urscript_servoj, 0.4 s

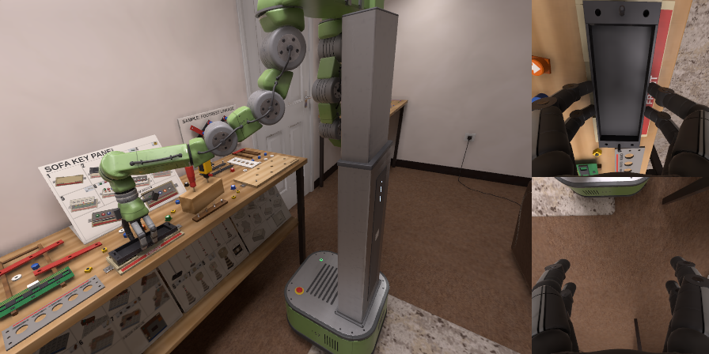R joints 101 -22 20 66 160 77 57, 68 -424 624, -1 0 -100, 100 -1 -1, 126, tips 18 -74 147, 18 74 147, -18 74 147, -18 -74 147. L joints 55 25 29 38 141 111 88, 409 646 850, -7 3 -100, -100 2 7, 64, tips 18 40 143, 18 -40 144, -18 -40 144, -18 40 143. Torso joints 774. Base. Camera -317 863 1330, 58 -69 -43, -79 -61 -9
servoj([1.7556, -0.3758, 0.3521, 1.1532, 2.7990, 1.3373, 1.0013]) # right
rq_move(0) # right
set_thumb([0.018, -0.074, 0.147]) # right
set_index([0.018, 0.074, 0.147]) # right
set_middle([-0.018, 0.074, 0.147]) # right
set_ring([-0.018, -0.074, 0.147]) # right
servoj([0.9623, 0.4376, 0.5003, 0.6666, 2.4658, 1.9417, 1.5279]) # left
rq_move(126) # left
set_thumb([0.018, 0.040, 0.143]) # left
set_index([0.018, -0.040, 0.144]) # left
set_middle([-0.018, -0.040, 0.144]) # left
set_ring([-0.018, 0.040, 0.143]) # left
set_torso([0.774])
set_base([0.000, 0.000, 0.0000])

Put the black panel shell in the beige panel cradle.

servoj([1.7574, -0.3737, 0.3517, 1.1511, 2.8001, 1.3380, 0.9982]) # right
servoj([0.9778, 0.4606, 0.4745, 0.6571, 2.5185, 1.9209, 1.5239]) # left
rq_move(156) # left
set_thumb([0.018, 0.023, 0.139]) # left
set_index([0.018, -0.016, 0.140]) # left
set_middle([-0.018, -0.016, 0.139]) # left
set_ring([-0.018, 0.016, 0.138]) # left
set_base([0.000, 0.000, 0.0002])
